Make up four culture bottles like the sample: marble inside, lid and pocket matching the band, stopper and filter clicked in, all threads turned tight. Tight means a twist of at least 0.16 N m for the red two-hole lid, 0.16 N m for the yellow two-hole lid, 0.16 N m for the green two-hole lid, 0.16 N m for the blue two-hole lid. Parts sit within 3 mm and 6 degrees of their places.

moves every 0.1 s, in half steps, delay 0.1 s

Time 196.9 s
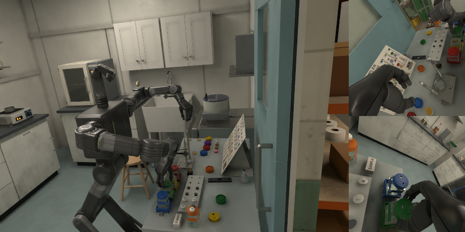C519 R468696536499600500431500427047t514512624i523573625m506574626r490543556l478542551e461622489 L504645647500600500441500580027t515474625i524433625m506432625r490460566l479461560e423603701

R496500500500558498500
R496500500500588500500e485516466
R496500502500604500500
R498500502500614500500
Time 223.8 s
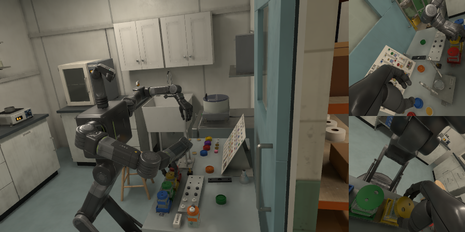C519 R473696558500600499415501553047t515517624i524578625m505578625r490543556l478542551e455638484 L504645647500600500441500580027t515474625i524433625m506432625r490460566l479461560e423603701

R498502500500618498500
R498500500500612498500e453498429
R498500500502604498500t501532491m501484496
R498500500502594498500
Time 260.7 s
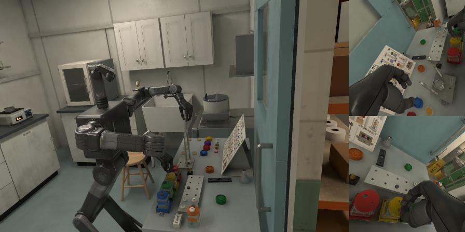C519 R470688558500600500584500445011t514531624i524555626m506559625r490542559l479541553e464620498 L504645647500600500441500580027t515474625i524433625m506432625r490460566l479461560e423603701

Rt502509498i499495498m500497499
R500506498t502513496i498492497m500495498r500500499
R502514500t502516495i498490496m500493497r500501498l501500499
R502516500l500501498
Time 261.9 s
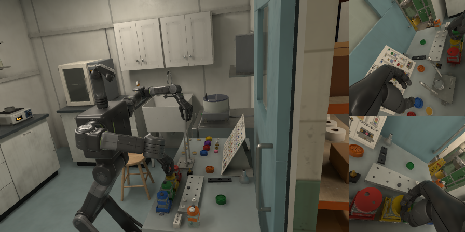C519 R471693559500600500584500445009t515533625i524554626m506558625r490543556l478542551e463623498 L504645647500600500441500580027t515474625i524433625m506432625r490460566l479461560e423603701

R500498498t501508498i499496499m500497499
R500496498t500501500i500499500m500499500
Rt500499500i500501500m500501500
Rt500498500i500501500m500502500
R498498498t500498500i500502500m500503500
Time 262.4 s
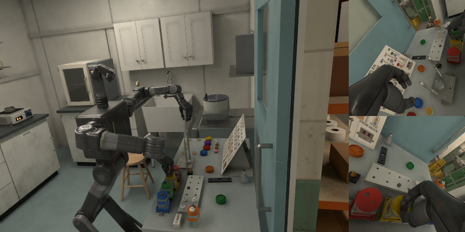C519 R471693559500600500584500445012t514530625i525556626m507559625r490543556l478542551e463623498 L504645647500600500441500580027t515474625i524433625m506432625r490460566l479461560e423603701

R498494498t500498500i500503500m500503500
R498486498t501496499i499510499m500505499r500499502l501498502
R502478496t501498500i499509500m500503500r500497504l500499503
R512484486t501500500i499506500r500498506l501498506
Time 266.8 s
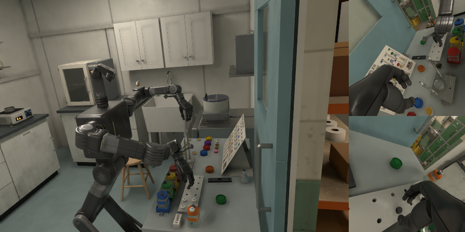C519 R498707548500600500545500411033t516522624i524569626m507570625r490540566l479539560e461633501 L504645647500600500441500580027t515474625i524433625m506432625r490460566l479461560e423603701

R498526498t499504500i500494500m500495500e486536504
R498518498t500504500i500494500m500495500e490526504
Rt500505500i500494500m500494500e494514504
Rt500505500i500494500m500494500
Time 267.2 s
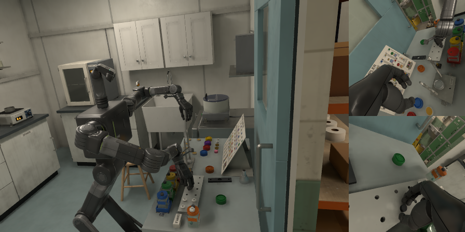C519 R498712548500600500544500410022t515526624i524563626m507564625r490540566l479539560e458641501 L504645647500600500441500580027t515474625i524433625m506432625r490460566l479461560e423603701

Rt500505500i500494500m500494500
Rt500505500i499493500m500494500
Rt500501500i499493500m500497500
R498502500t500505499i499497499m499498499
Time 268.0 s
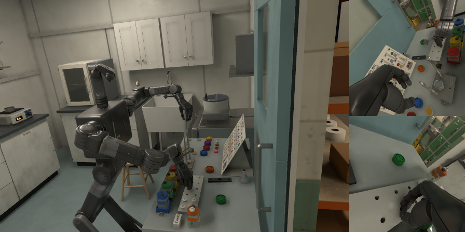C519 R498712548500600500544500410010t515532624i524556626m506558625r490540564l479539558e458641501 L504645647500600500441500580027t515474625i524433625m506432625r490460566l479461560e423603701

R498494500t501508498i498495498m500496498r500500497
R498482500t501507498l500500498
R498464498r500500497l500500498
R494440508500490500500t500507498i499496499m500497499
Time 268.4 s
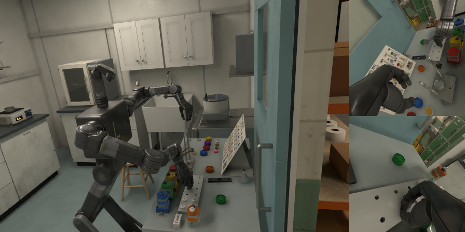C519 R498711548500600500544500410010t515532624i524556625m506558625r490540561l479539555e458641501 L504645647500600500441500580027t515474625i524433625m506432625r490460566l479461560e423603701

R483412528500476500500t500506498r500501498l500501499
R469402559500454500500l500501499e522446506
R452416589500432500500r499502499e516468520
R442440609500416500500t501506499e503504530
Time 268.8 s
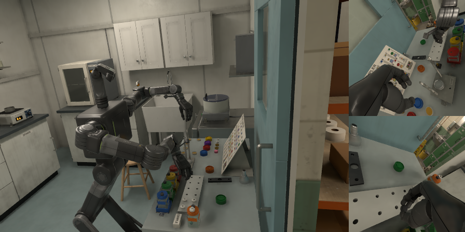C519 R495696553500600500558500418011t515531624i524556626m506558625r490541559l479540553e461634499 L504645647500600500441500580027t515474625i524433625m506432625r490460566l479461560e423603701

R438458615500412500500l500500501e493530534
R446476599500424500500r500500501e493528534
R461496569500444500500e491530526
R477508540502466500500e492526514
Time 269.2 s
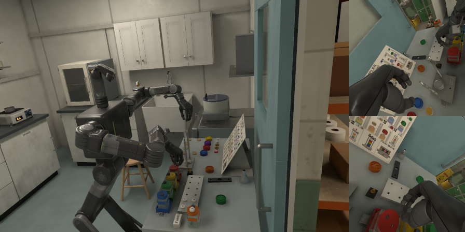C519 R483687575500600500593500462011t515531624i524556626m506558625r490542559l478540553e461636505 L504645647500600500441500580027t515474625i524433625m506432625r490460566l479461560e423603701

R490506516502486500500e494516506
hold
hold
hold
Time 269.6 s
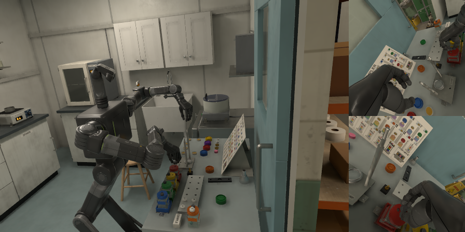C519 R480688581500600500597500477011t515531624i524556626m506558625r490542559l478540554e459639507 L504645647500600500441500580027t515474625i524433625m506432625r490460566l479461560e423603701

Rt500506499i500497499m500498499
hold
R500498496
hold
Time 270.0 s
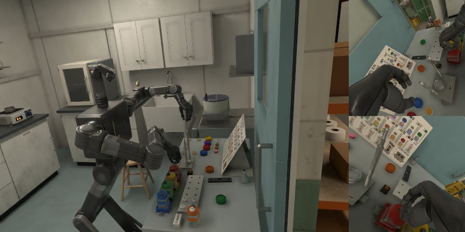C519 R480688581500600500597500476011t514531625i524556626m506558625r490542559l478540554e459639507 L504645647500600500441500580027t515474625i524433625m506432625r490460566l479461560e423603701

R502498496
hold
R500500498
hold
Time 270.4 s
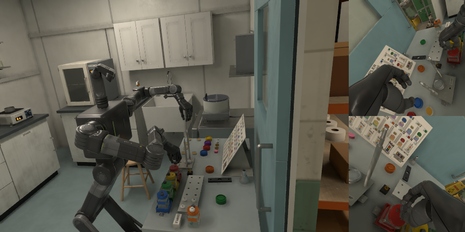C519 R481688580500600500597500476011t514531625i524556626m506558625r490542559l478540554e459639506 L504645647500600500441500580027t515474625i524433625m506432625r490460566l479461560e423603701

Rt501507498i499496499m500496499
R498506502t501512496i498494498m500494498
R498512506t501515495i498492497m500493497r500501498l500501499e492520512
R498516506l500501498e488528512
R498514502t501515496i498491497m500492497r500501497e488528508
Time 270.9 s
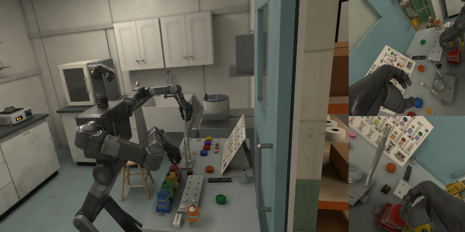C519 R481690581500600500597500476010t514532624i524556626m506558626r490542558l478541553e459641507 L504645647500600500441500580027t515474625i524433625m506432625r490460566l479461560e423603701

R500512498l500501498e490522504
R500510496e488522502
R500508498e488522504
R498508498e490520504
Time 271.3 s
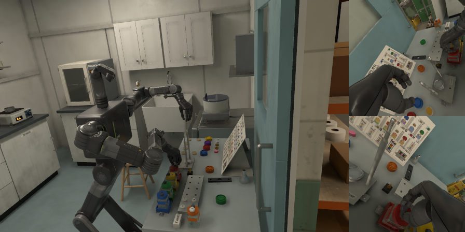C519 R481693581500600500597500476010t514532624i524555626m507558626r490543556l478542551e456646507 L504645647500600500441500580027t515474625i524433625m506432625r490460566l479461560e423603701

Re494514504
hold
hold
R498498498t502512497i499494498m499494497
R498496498t501504499i500498499m500498499
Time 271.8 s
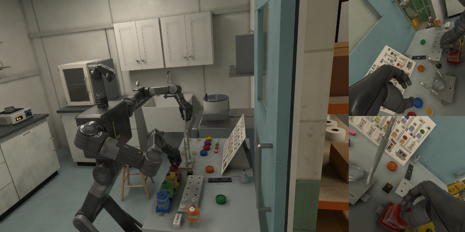C519 R481693581500600500597500476010t514532624i524555626m507558626r490543556l478542551e455649507 L504645647500600500441500580027t515474625i524433625m506432625r490460566l479461560e423603701

Rt500499500i500501500m500501500
Rt500499500m500501500
R500496498t500498500i499502500m500502500
R500494498t500498500i499502500m500502500
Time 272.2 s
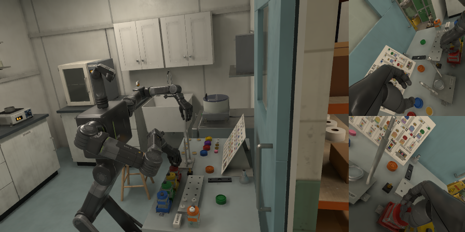C519 R480693581500600500597500476013t514531625i525557626m507559626r490543556l478542551e455649507 L504645647500600500441500580027t515474625i524433625m506432625r490460566l479461560e423603701

R500486498t500495500i500507500m500507500r500499501l500499501
R502480498i500509499m500506499r500498504l500500503
R516482494t501499499i500506499m500504499r500499504l500499504
R528492491t501501500r500499507l501498506
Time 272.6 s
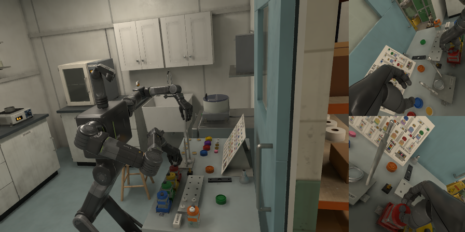C519 R481691581500600500597500476022t514527625i524563626m507565626r490542557l478541552e455648507 L504645647500600500441500580027t515474625i524433625m506432625r490460566l479461560e423603701

R524506490t501502500
R510514494r500499505l501499502
R500518496m500499500r500500502l500500502
R498520496r500500502
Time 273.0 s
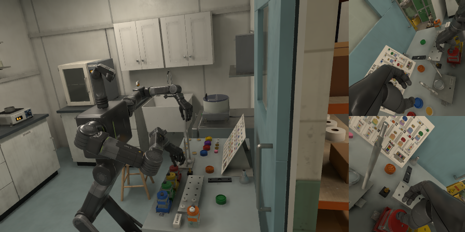C519 R485691580500600500597500476024t515527625i524566625m507566625r490540564l478540558e456647506 L504645647500600500441500580027t515474625i524433625m506432625r490460566l479461560e423603701

R498528494t500501500r500500501
R498536492498500500500
Rl501499501
R500536492t502499501
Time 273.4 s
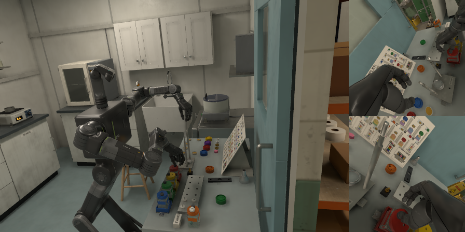C519 R484692581500600501597500477021t514530624i524566625m507565625r490540566l478540559e455648506 L503645647500600500441500580027t515474625i524433625m506432625r490460566l479461560e423603701

hold
Rt502498501
Rt502497502
R502522492t503489502i500507500m500507500
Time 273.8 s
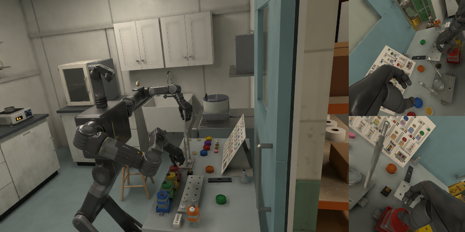C519 R484692581499600502597501477020t514530623i524566625m507565625r490540566l479539560e455648506 L504645647500600500441500580027t515474625i524433625m506432625r490460566l479461560e423603701

R504502492t503482502i500512500m500513500e504492504
R504484494t503479501
R500466498t502479501
R498460484500494496500t499495500
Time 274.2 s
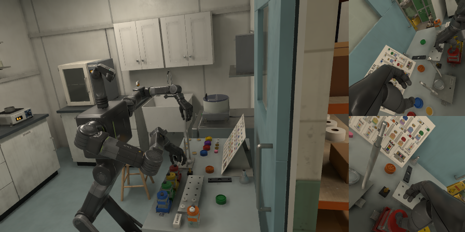C519 R485690580499600500597501477049t517513625i524577625m507577625r490540566l479539560e456647506 L504645647500600500441500580027t515474625i524433625m506432625r490460566l479461560e423603701

R499470458500484498500t498504500
R502486422500470500500t498507499
R504500388500456500500e475472355
R507508368500446500500t500503500e453462329
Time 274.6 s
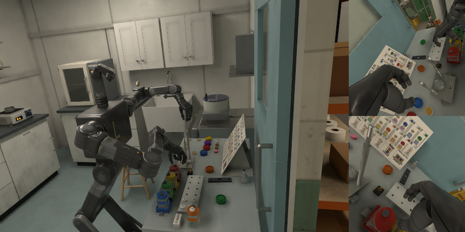C519 R485685570500600500600500491049t515514624i524578625m507578625r490540566l479539560e456644496 L504645647500600500441500580027t515474625i524433625m506432625r490460566l479461560e423603701

R505512358500442500500e430454325
R505512360500442500500e411450336
R505512360500442500500e401444356
R505514362500442502500e398440380
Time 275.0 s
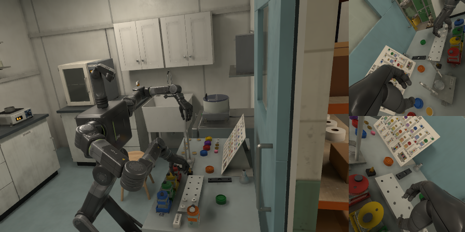C519 R487688543500600499595500530047t515516625i524578625m507578625r490540566l479539560e443635463 L504645647500600500441500580027t515474625i524433625m506432625r490460566l479461560e423603701

R505516362502442502500e404434404
R505530370502446500500
R504550384502452500500
R506562412500464498500
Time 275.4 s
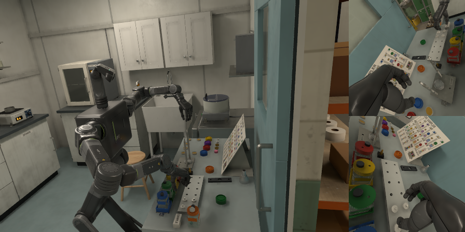C519 R488693517500600500578501563047t515516625i524578625m507578625r490540566l479539560e425623442 L504645647500600500441500580027t515474625i524433625m506432625r490460566l479461560e423603701

R505560450500480498500
R500546480500490500500
R498522496500496500500
hold
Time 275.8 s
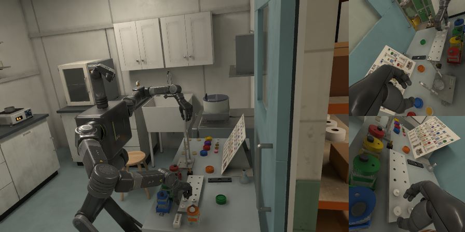C519 R488704507500600500569500573047t515516625i524578625m507578625r490540566l479539560e421623440 L504645647500600500441500580027t515474625i524433625m506432625r490460566l479461560e423603701

R498498500
hold
hold
hold
R500512498t500505500i500495500m500495500
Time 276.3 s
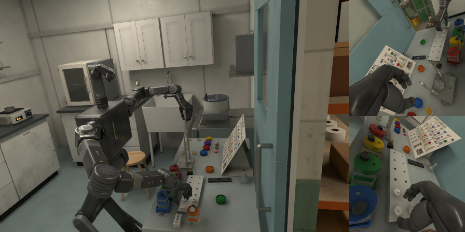C519 R488704507500600500568500573047t515516625i524578625m507578625r490540566l479539560e421624440 L504645647500600500441500580027t515474625i524433625m506432625r490460566l479461560e423603701

R498526498
R498536498m500495500
R498536500t500504500i500496500m500495500
R498528500t499504500i500496500m500495500
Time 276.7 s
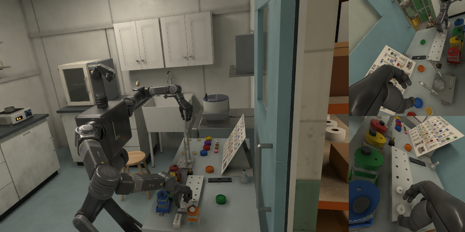C519 R488709507500600500568500573037t516521625i524573625m507573625r490540566l479539560e421626441 L504645647500600500441500580027t515474625i524433625m506432625r490460566l479461560e423603701

R498520498t499504500i500496500m500495500
R500510498t500505500i500496500m500495500
Rt500505500i500496500m500495500
Rt500506500i500496500m500495500
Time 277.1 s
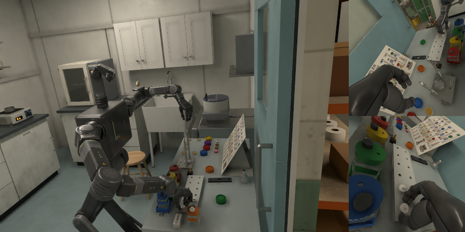C519 R488712507500600500568500573028t515525625i524568625m507567625r490540566l479539560e422628442 L504645647500600500441500580027t515474625i524433625m506432625r490460566l479461560e423603701

Rt500506499i500496500m500495500
Rt500506499i500496500m500495500
Rt500501499i500496500m499500500
Ri500495500
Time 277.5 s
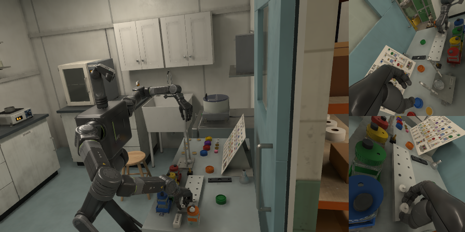C519 R488712507500600500568500573020t515528625i524563625m507563626r490540566l479539560e422628442 L504645647500600500441500580027t515474625i524433625m506432625r490460566l479461560e423603701

Rt500503499i500499500m500498499
Rt501509498i499499499m500495498r500500498l500501498
R498498496t501514497i499497498m500493498r500500497l501500497
R498494496t501508499i499498499m500496499
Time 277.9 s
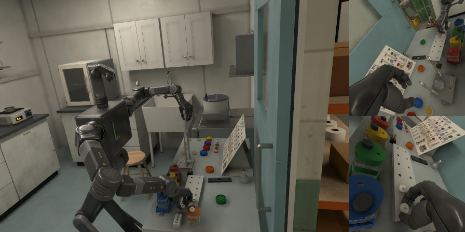C519 R488713508500600500568500573019t515528624i524562625m506562625r490540565l479539559e422628442 L504645647500600500441500580027t515474625i524433625m506432625r490460566l479461560e423603701

R500482498t501506499r500500497l501500497
R500468500t500505499r500500497
R496444508t500505499i500498500e496470490
R486414522m500497499r500501498l500501499
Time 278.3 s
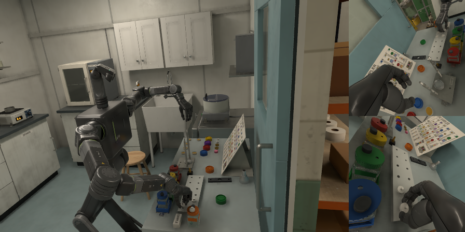C519 R488708507500600500569500573019t515529624i523563625m506562626r490540562l479539555e421627441 L504645647500600500441500580027t515474625i524433625m506432625r490460566l479461560e423603701

R469400545500498500500
R453408573500496502500t500505499
R440432591500494502500
R436452599500494500500t500506499m500496499
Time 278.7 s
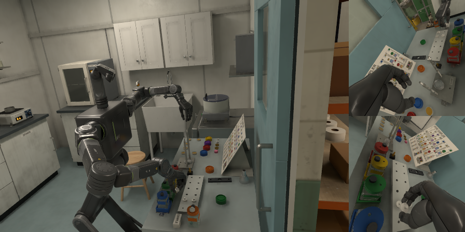C519 R481690518500600500567500574019t515529625i524563626m506562626r490541560l479540555e420620439 L504645647500600500441500580027t515474625i524433625m506432625r490460566l479461560e423603701

R444474585502496500500
R461494561502496500500
R477506534l500500499
hold
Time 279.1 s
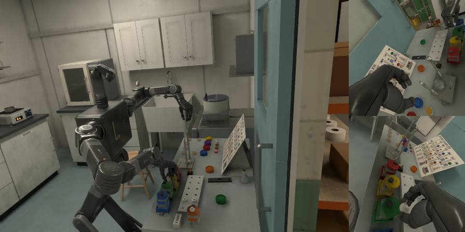C519 R471686534500600500565500576019t515529625i524563626m507562626r490541560l479540555e426623443 L504645647500600500441500580027t515474625i524433625m506432625r490460566l479461560e423603701

R496502502
hold
hold
R500510498
R500520500500500502500e506504504
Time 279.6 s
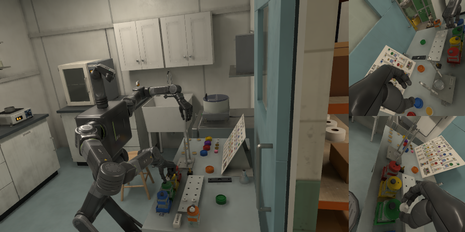C519 R470687535500600500565500576019t515529625i524563626m507562626r490541560l479540554e427624444 L504645647500600500441500580027t515474625i524433625m506432625r490460566l479461560e423603701

R500522500
R502514498
R500510498
R498510498
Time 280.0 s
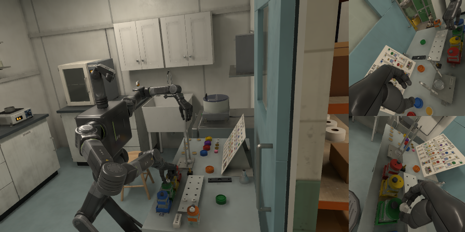C519 R471691535499600500565501576019t515529625i524563626m507562626r490541560l479540554e427625445 L504645647500600500441500580027t515474625i524433625m506432625r490460566l479461560e423603701

R498508498
R500506498
R500504498
hold
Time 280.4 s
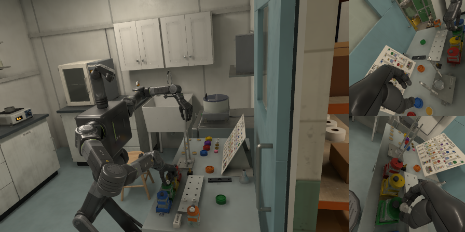C519 R470692535499600500565500576019t515529625i524563626m507562626r490541560l479540554e427626445 L504645647500600500441500580027t515474625i524433625m506432625r490460566l479461560e423603701

hold
hold
R500500498t500504499m500497498
R500502498t500501500i500499500m500499500
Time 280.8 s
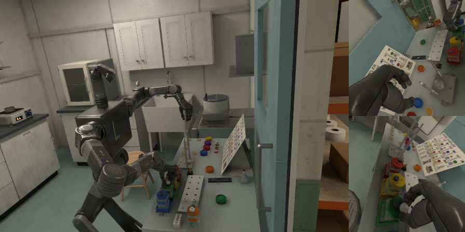C519 R470693535499600500565500576019t515529625i524563626m507562626r490541560l479540554e427627445 L504645647500600500441500580027t515474625i524433625m506432625r490460566l479461560e423603701

Rt500499500i500501500m500501500
Rt500499500i500502500m500502500
Rt500498500i500503500m500502500
R500494498t500498500i500503500m500503500
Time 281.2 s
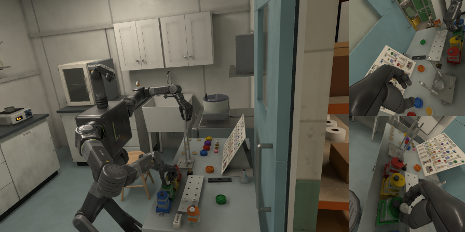C519 R470693535499600500565500576022t515527625i524564626m507564626r490541560l479540554e427627445 L504645647500600500441500580027t515474625i524433625m506432625r490460566l479461560e423603701

R498486498t500495500i500505500m500506500r500500501l500500501
R498478500t500498500r500500502l500500502
R498482500l500500503
Rm500500499r500500502l500500503
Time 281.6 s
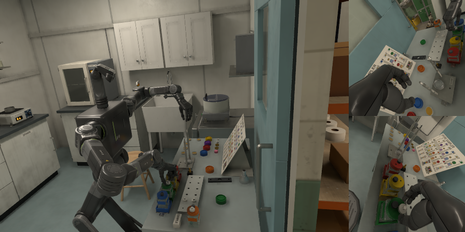C519 R470690535499600500565500576031t515523625i524569626m507569626r490541561l479540555e427626445 L504645647500600500441500580027t515474625i524433625m506432625r490460566l479461560e423603701

Rr500500502
Rl500500502
Rr500500502
R500500498t500507500i500494500m500496501r500499503l501499502
R500502498
Rt500507499i500494499m500495500
